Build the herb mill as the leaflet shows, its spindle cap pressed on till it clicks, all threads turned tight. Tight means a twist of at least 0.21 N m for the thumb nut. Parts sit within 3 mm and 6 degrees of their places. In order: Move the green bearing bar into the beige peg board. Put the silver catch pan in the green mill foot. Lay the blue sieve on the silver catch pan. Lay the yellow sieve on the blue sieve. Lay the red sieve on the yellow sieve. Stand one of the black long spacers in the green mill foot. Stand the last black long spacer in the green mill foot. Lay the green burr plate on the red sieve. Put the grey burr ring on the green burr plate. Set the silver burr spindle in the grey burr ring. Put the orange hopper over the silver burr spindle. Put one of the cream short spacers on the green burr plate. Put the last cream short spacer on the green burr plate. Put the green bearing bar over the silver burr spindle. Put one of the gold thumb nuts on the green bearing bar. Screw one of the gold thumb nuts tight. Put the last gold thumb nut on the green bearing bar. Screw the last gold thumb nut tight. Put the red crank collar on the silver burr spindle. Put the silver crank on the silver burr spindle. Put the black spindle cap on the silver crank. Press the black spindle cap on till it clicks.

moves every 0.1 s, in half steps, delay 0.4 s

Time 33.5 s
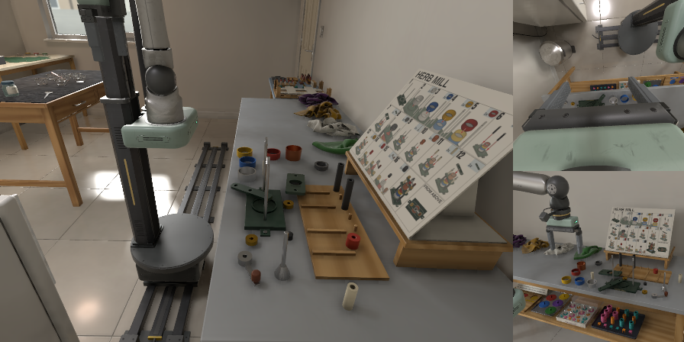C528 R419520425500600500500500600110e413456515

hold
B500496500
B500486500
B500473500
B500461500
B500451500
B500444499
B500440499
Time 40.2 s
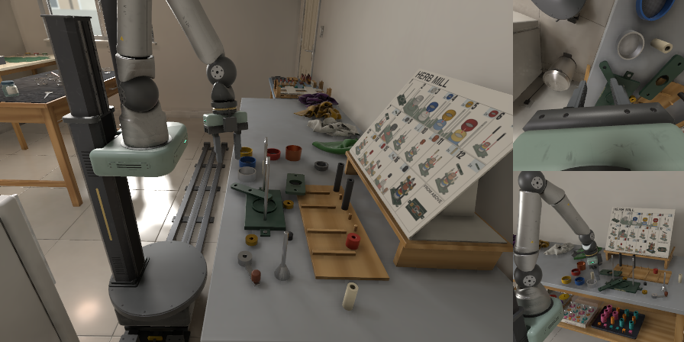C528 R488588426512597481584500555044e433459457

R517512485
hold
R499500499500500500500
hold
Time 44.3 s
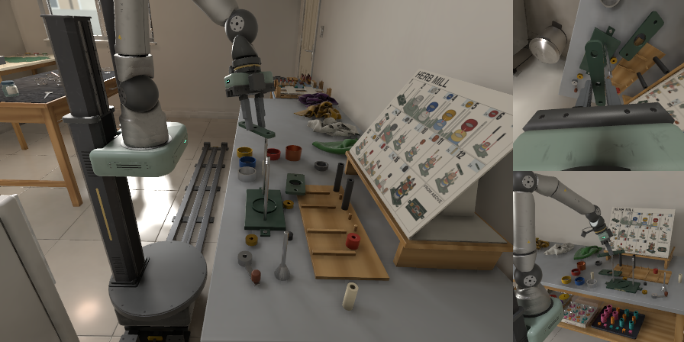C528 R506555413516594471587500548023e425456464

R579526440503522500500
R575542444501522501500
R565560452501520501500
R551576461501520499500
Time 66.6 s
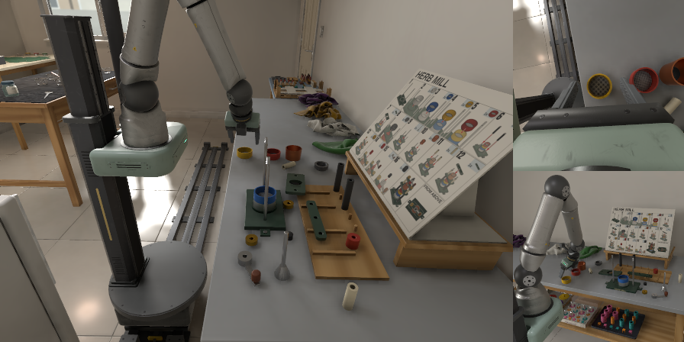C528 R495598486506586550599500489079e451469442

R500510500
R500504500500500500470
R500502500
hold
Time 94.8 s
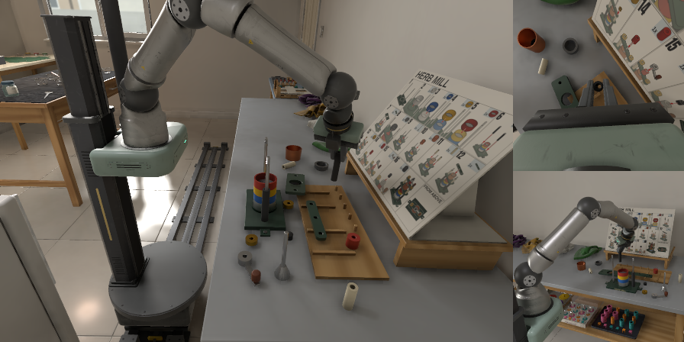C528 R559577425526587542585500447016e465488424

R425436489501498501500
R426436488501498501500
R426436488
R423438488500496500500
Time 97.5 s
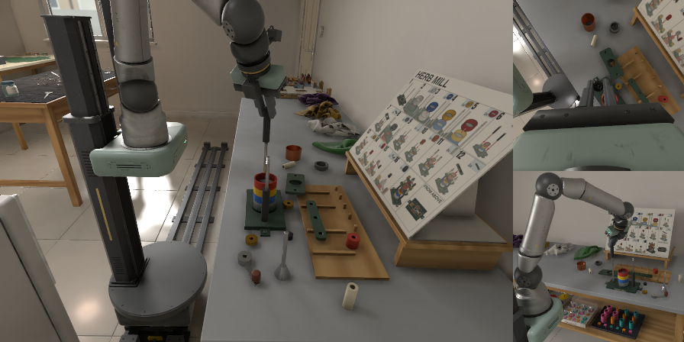C528 R511550417525586544587500450016e430462441

hold
R501508501
R501504501
R499504501
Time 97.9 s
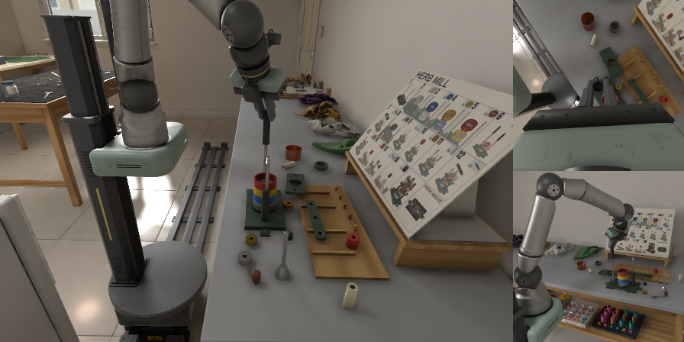C528 R511551417525586544587500450016e430462440

R497502503
R500504500
R506504497
R506504500
R503502506
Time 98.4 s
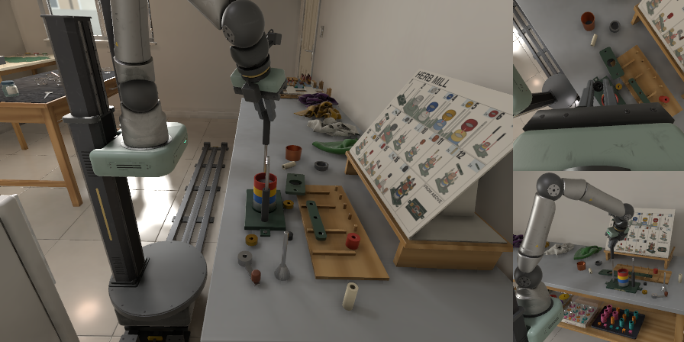C528 R511551417526586544587500450016e430462441

R499498501
R496500496
hold
R500500500
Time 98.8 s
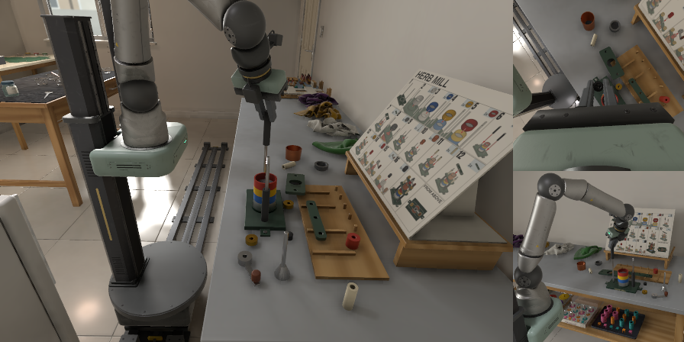C528 R511551417525586544587501450016e431463441

R501504501
R501508501
hold
hold
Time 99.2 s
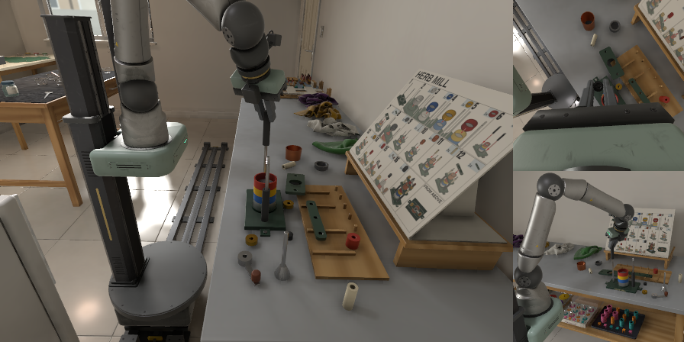C528 R511551417525586544587500450016e430463440

hold
hold
R500522500e498504487
R500546500e504510476
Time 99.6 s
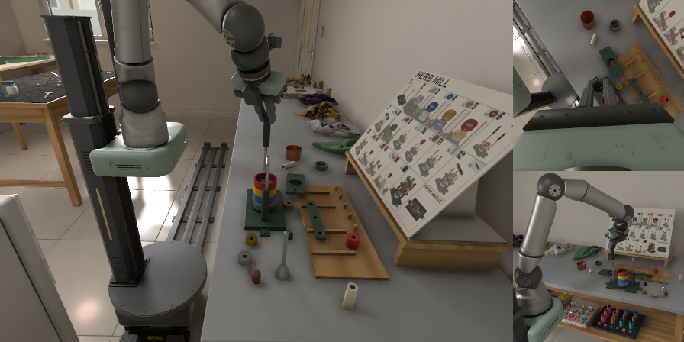C528 R511552417525586544587500450016e431463440

R499562499e511514471
R500568500e513516471
R500570500e515518467
R499570499
R499570499
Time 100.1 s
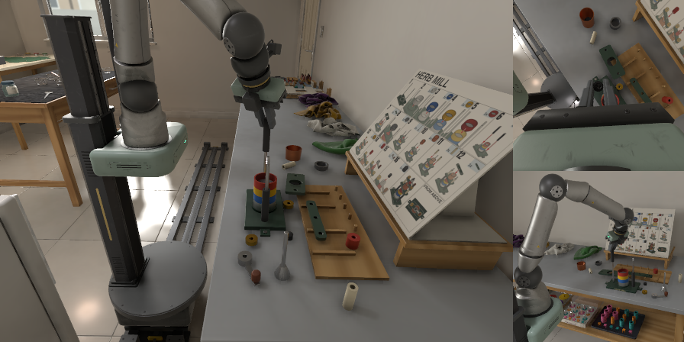C528 R511559417525586544587500450016e432465436

R500568500
R500562500
R500554500
R500538500
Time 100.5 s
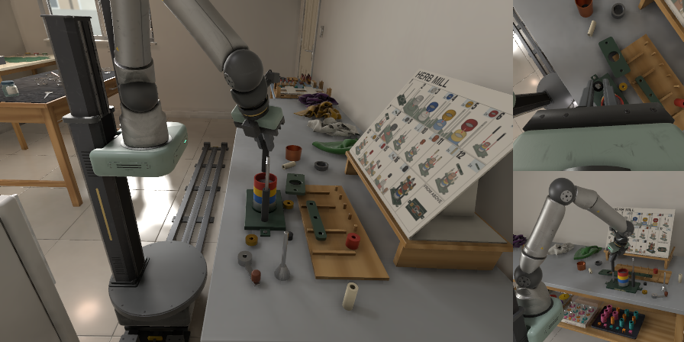C528 R511574417525586544587500450016e436469428

R500522500
R500510500
hold
hold
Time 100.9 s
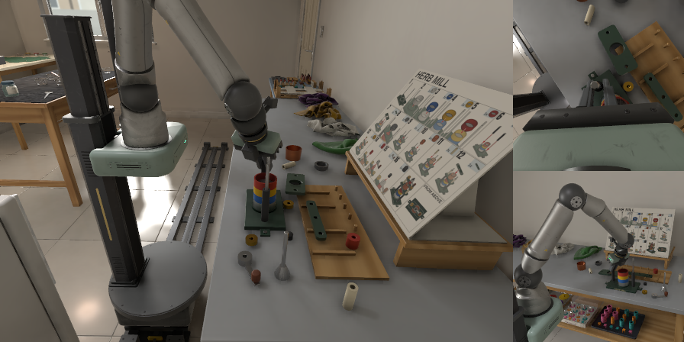C528 R511587417525586544587500450016e439474422

R500504500500500500512
hold
hold
hold
R500486500
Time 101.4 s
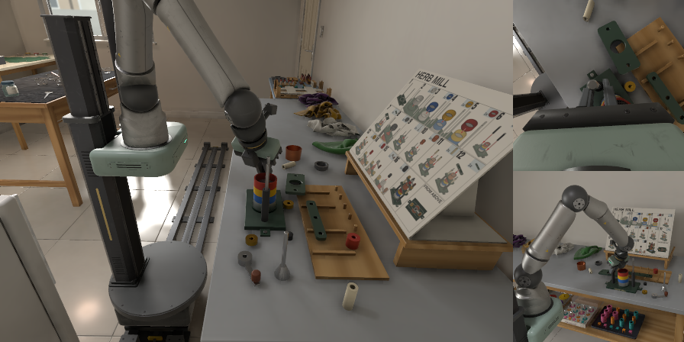C528 R511589417525586544587500450016e440475421

R500466500
R501450501
R506440506e481476532
R512444520e485478533
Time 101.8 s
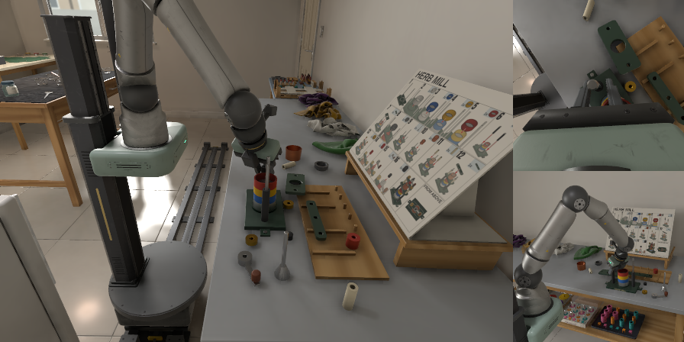C528 R511589417525586544587500450028e439474422

R519460535e496482530
R532482553490496504500e515486534
R544504564476486510500
R552522558465480516540
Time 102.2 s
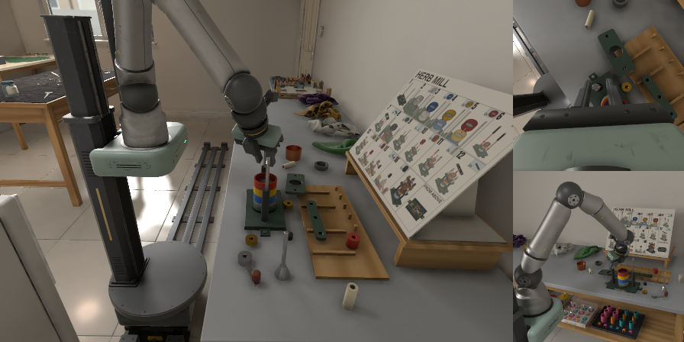C528 R512578418525586543587500450028e436469429

R556538540458476518540
R556554517452472515536
R555568494448470514500
R545568485452474510500
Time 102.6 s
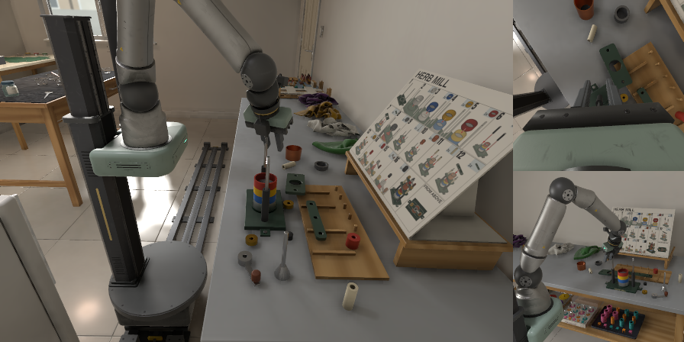C528 R520575430517592534590499456028e444468437

R532558487462480505500
R517538491475486503500
R506518494
R500504497
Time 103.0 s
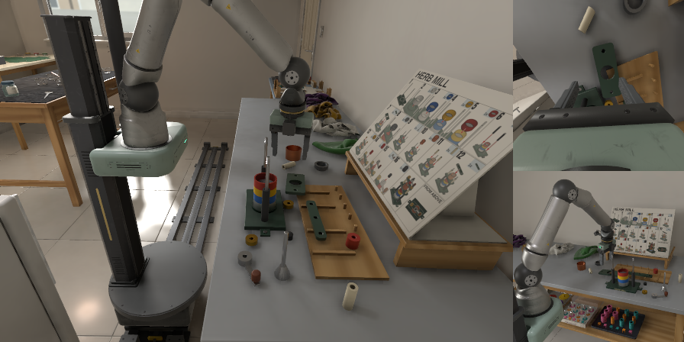C528 R532588433502600501597498477075e463474446

hold
hold
hold
hold
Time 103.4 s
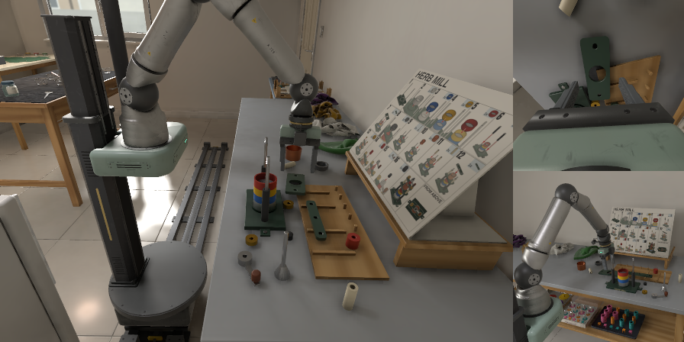C528 R535595431500599486599497485075e468477449

hold
R499520499
R499540499501502501500
R500544500
R501536501
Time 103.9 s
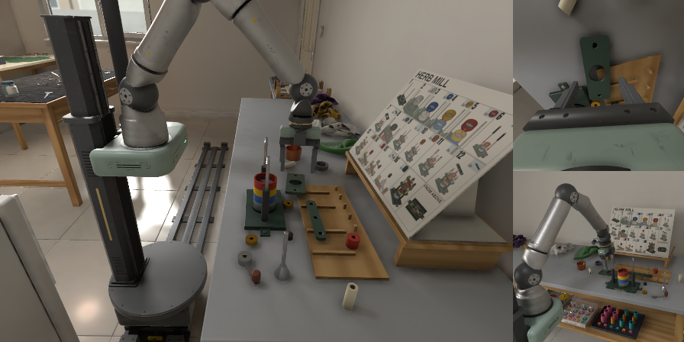C528 R535595431501599486599497485075e468477449

R499524501
R500516500
R500510500
R500506500
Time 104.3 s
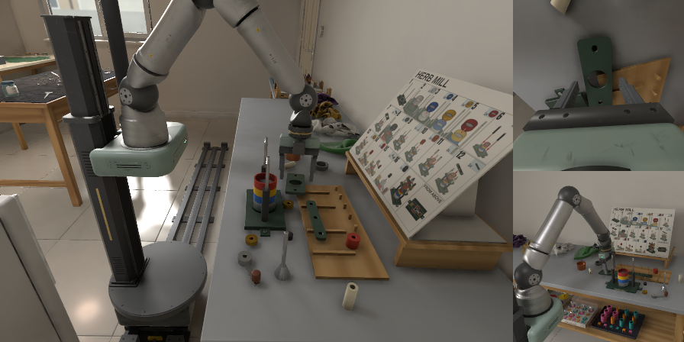C528 R535603431500599487599498484075e473481448

hold
R500500500500500500470
R500500500
hold
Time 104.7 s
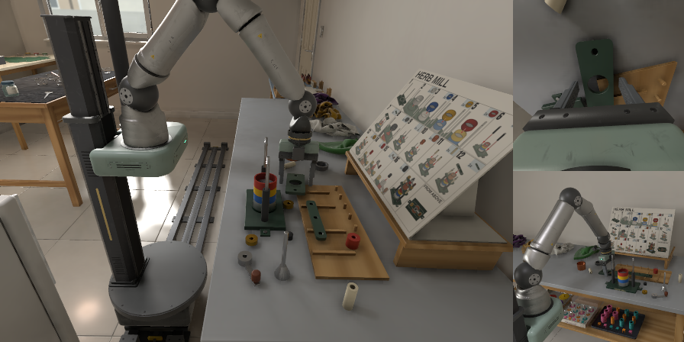C528 R535606431500599487599498484075e474482448

hold
R500496500e496498493
R499472499
R499444499501498501500
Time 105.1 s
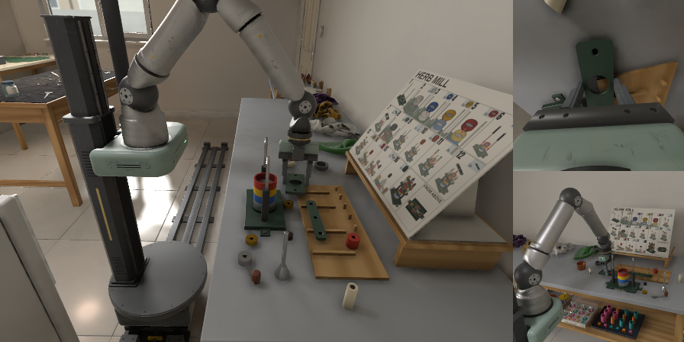C528 R535606431500599487599498484055e474482448

R499418499503496500500
R496404493506494500500
R490398490506494500500
R487400485506494500500
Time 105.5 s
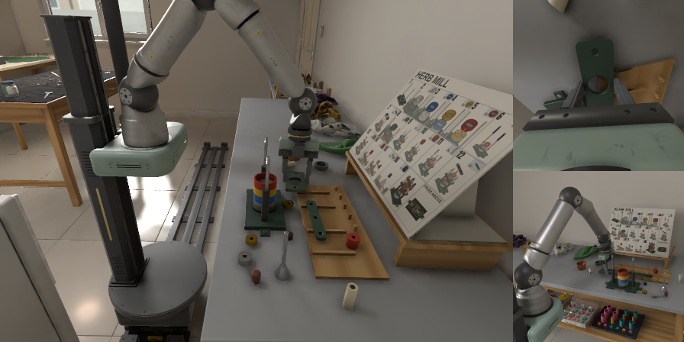C528 R535600431500599487599498485055e470479448

R483404478506494500500
R475410468506494500500e446474496
R464420457507494501500
R453434444506494503500
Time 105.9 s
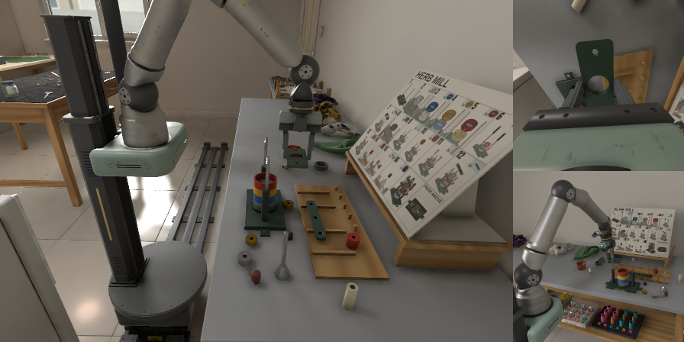C528 R533578429501600491599498489055e458470449

R446452435504494501500
R442468428506494500500
R442486431506494500500
R448500439504494501500
